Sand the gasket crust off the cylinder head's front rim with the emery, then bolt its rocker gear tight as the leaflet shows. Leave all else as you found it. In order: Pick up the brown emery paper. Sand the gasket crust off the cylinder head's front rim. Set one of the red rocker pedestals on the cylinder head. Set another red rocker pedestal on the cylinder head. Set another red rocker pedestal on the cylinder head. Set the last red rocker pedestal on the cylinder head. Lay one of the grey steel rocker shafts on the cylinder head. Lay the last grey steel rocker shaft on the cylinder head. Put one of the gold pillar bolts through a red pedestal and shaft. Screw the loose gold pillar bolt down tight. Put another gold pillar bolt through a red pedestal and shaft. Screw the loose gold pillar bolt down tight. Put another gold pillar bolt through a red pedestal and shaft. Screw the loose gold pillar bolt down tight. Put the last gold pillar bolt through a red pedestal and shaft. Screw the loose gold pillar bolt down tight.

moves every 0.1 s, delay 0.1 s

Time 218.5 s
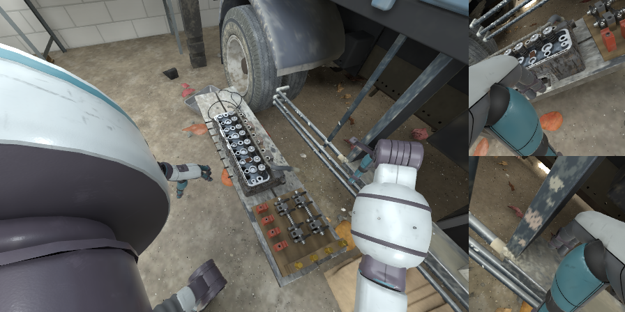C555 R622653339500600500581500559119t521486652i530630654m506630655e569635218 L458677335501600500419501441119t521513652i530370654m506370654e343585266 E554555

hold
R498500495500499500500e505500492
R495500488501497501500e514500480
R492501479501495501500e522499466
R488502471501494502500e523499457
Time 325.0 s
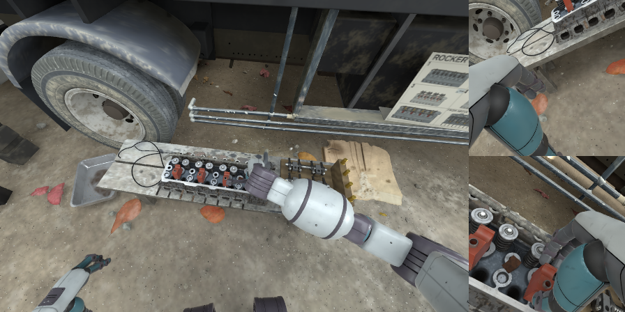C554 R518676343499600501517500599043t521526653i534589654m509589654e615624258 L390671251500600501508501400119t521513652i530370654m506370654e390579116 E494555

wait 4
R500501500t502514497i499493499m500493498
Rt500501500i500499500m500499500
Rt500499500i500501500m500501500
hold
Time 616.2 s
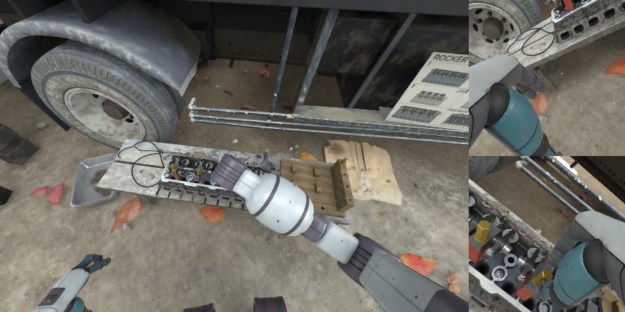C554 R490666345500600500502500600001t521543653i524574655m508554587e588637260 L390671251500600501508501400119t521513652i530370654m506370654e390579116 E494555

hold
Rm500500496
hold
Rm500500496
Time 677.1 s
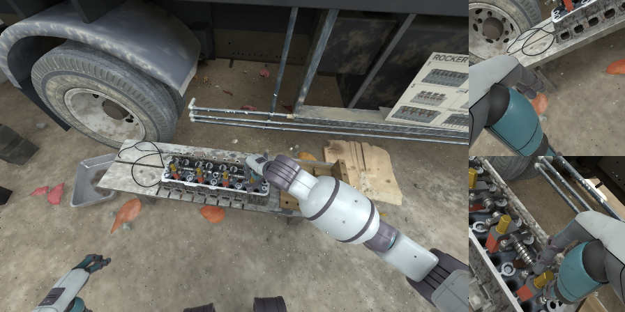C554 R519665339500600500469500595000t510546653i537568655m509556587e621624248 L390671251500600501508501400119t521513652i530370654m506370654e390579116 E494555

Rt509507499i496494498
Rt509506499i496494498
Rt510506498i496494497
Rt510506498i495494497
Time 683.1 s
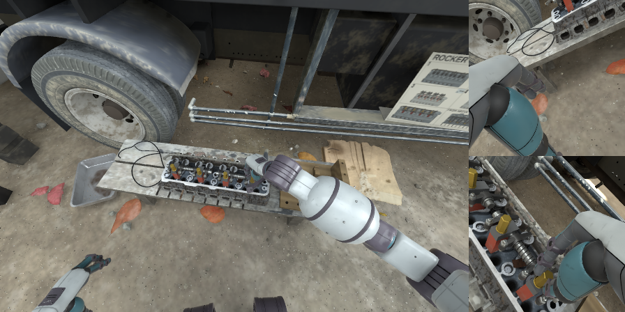C554 R518665339500600500469500595000t511547653i535567655m509556587e621624248 L390671251500600501508501400119t521513652i530370654m506370654e390579116 E494555

R500501500t509506499
Rt510507498i496494497
Rt511507498i495494497
Rt511507497i494493497
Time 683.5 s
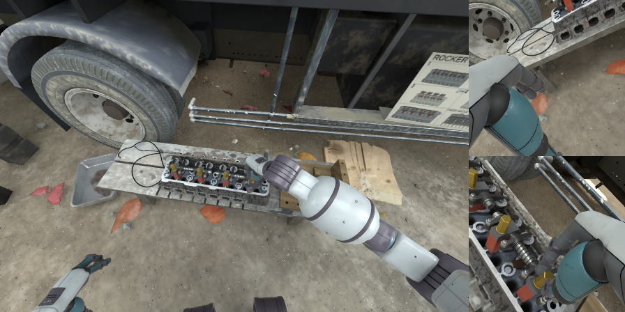C554 R518665339500600500469500595000t514545653i533570655m509556587e621624248 L390671251500600501508501400119t521513652i530370654m506370654e390579116 E494555

Rt511508497i494492497
Rt511509497
hold
Rt505500499i499499499
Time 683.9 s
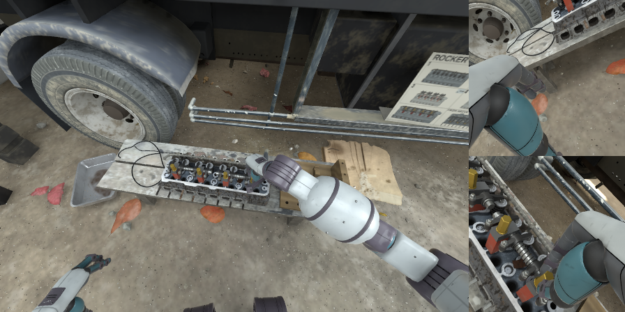C554 R518665339499600500469500595002t521543653i525574656m509556587e621624248 L390671251500600501508501400119t521513652i530370654m506370654e390579116 E494555

Rt503497499i499502499
Rt501496499i499503499
Rt497497500i503501499
Rt491500501i509499500
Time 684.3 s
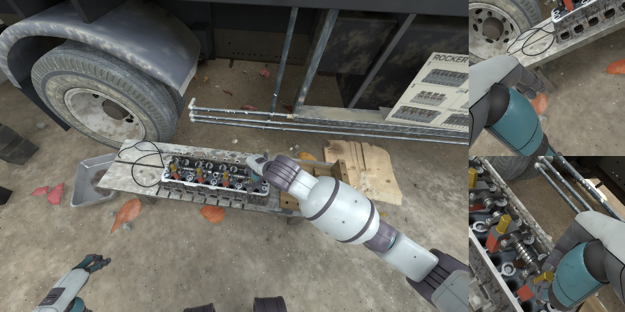C554 R519665339500600500469500595006t525540652i524577655m509556587e621624248 L390671251500600501508501400119t521513652i530370654m506370654e390579116 E494555

Rt486504500i512495500
Rt487507500i512493500
Rt494508500i506492500
Rt502509500i499491499
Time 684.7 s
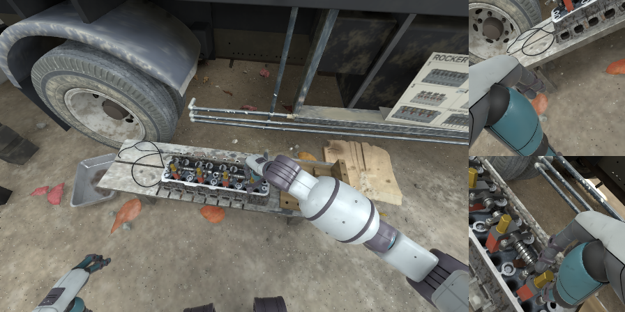C554 R519665339500600500469500595000t510543653i538572655m509556587e621624248 L390671251500600501508501400119t521513652i530370654m506370654e390579116 E494555

Rt507510499i494490498
Rt510507499
hold
hold
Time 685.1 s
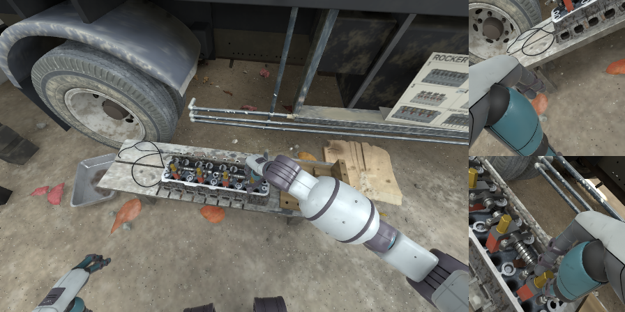C554 R518665339500600500469500595000t512546653i535568656m509556587e621624248 L390671251500600501508501400119t521513652i530370654m506370654e390579116 E494555

Rt509507498i496494497
Rt510507498i495494497
Rt511507497i494493496
Rt511508497i494492496
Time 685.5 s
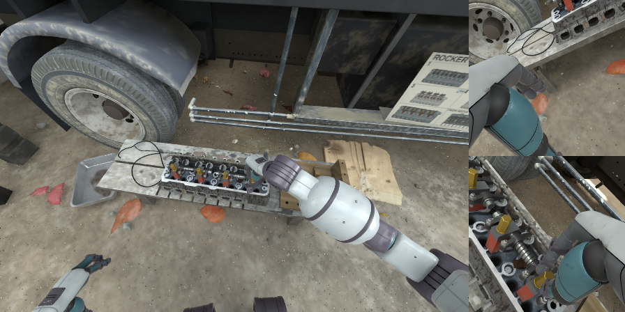C554 R518665339500600500469500595000t515544653i532571656m509556587e621624248 L390671251500600501508501400119t521513652i530370654m506370654e390579116 E494555

Rt510509497
Rt509510497i497490497
Rt505500500i498498500
Rt504498499i499501499
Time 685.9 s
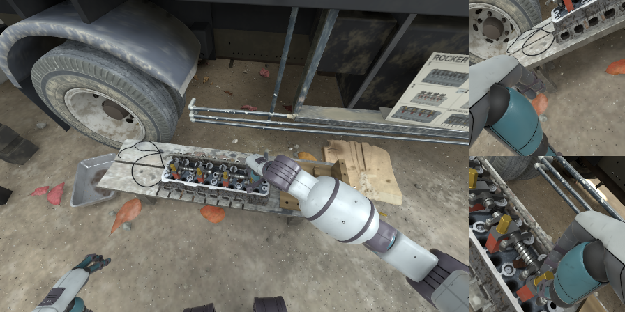C554 R518665339500600500469500595002t522543653i525574656m509556587e621624248 L390671251500600501508501400119t521513652i530370654m506370654e390579116 E494555

Rt502495499i499502499
Rt499496500i501502499
Rt493498500i506500500
R500500500t488503500i512496500
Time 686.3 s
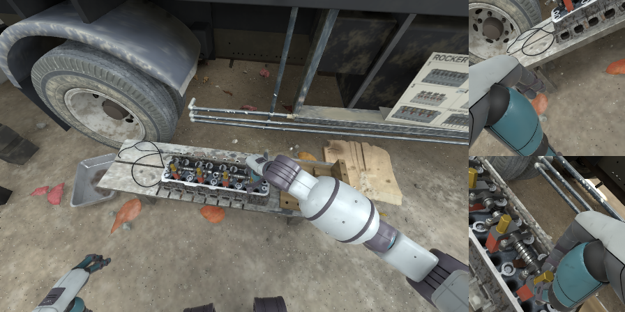C554 R519665339500600500469500595008t524538653i524577655m509556587e621624248 L390671251500600501508501400119t521513652i530370654m506370654e390579116 E494555

Rt486507500i513493500
Rt491508500i508492499
Rt498509500i501492499
Rt506510499i496491498
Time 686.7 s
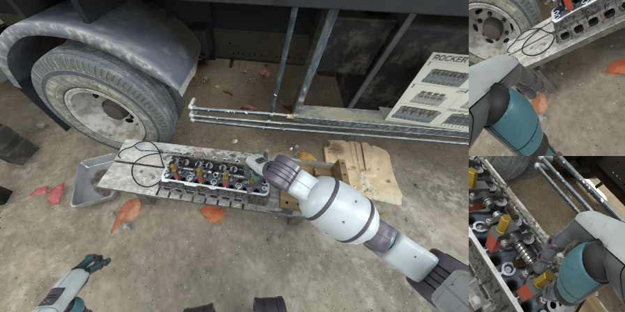C554 R519665339500600500469500595000t510545653i538570655m509556587e621624248 L390671251500600501508501400119t521513652i530370654m506370654e390579116 E494555

Rt509510499i495490498
Rt509506499i496494498
Rt509506499i496494498
Rt510506498i496494497
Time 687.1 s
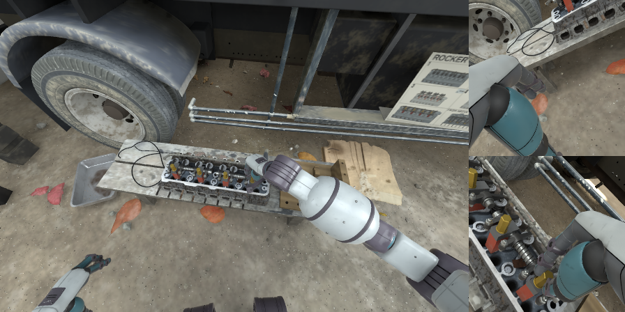C554 R518665339500600500469500595000t512546653i535567655m509556587e621624248 L390671251500600501508501400119t521513652i530370654m506370654e390579116 E494555

Rt510507498i495494497
Rt511507498i495494497
Rt511508497i495493497
Rt511508497i495491497
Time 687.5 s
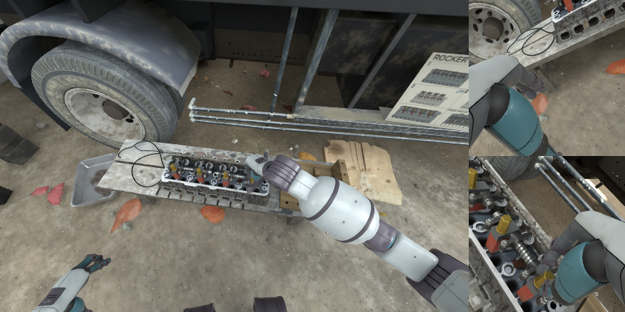C554 R518665339500600500469500595000t516544653i530571656m509556587e621624248 L390671251500600501508501400119t521513652i530370654m506370654e390579116 E494555

Rt510509497
Rt509510497
Rt504499500i498500499
Rt502496500i498502499
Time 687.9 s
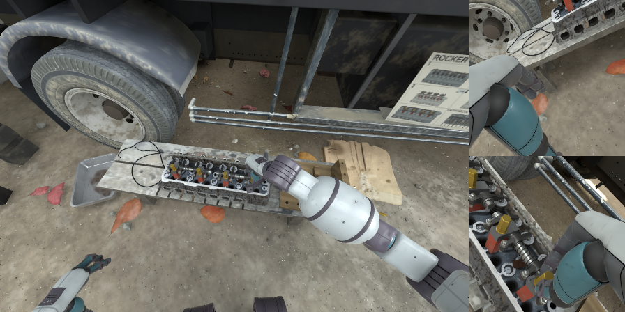C554 R518665339500600500469500595002t523543653i525574656m509556587e621624248 L390671251500600501508501400119t521513652i530370654m506370654e390579116 E494555

Ri500503499
Rt496497499i505501499
Rt490501500i510498500
Rt486505500i513494500
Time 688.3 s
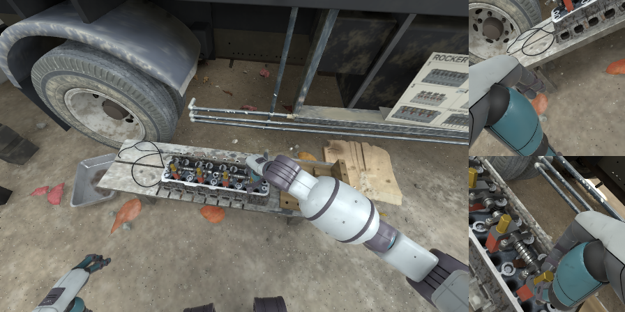C554 R519665339500600500469500595007t523539653i527577655m509556587e621624248 L390671251500600501508501400119t521513652i530370654m506370654e390579116 E494555

Rt488507500i511493500
Rt495508499i504492499
Rt503509499i498491498
Rt508510499i494490498
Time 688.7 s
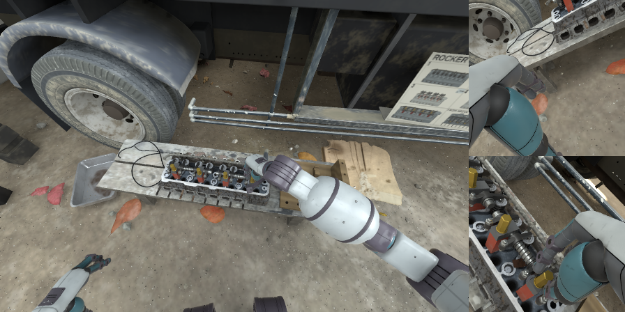C554 R519665339500600500469500595000t510546653i538569655m509556587e621624248 L390671251500600501508501400119t521513652i530370654m506370654e390579116 E494555

Rt509507500
Rt509506499i496494498
Rt509506499i496494498
Rt510507498i496494497
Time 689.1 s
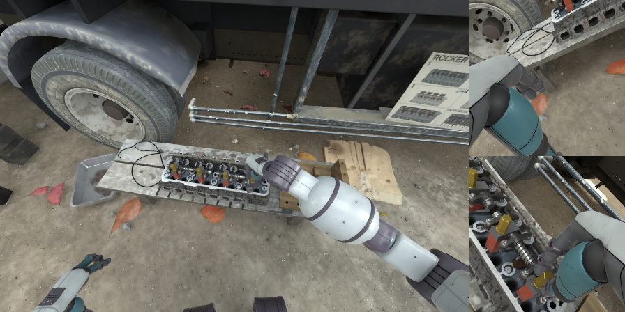C554 R518665339500600500469500595000t512546653i535568655m509556587e621624248 L390671251500600501508501400119t521513652i530370654m506370654e390579116 E494555

Rt511507498i495494497
Rt511507497i494493496
Rt511508497
Rt510509497i495491497
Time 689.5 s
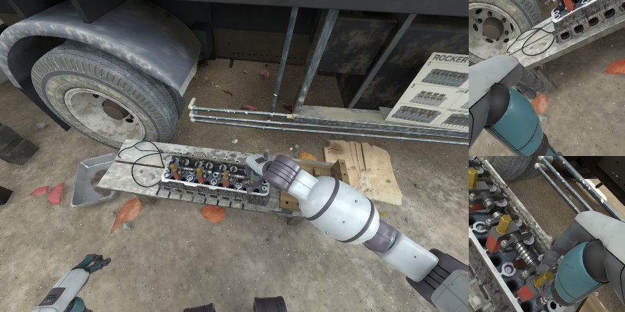C554 R518665339499600500469500595000t517543653i529572656m509556587e621624248 L390671251500600501508501400119t521513652i530370654m506370654e390579116 E494555

Rt509510497
Rt505500500i497499500
Rt503497499i499501499
Rt502496499i500502499
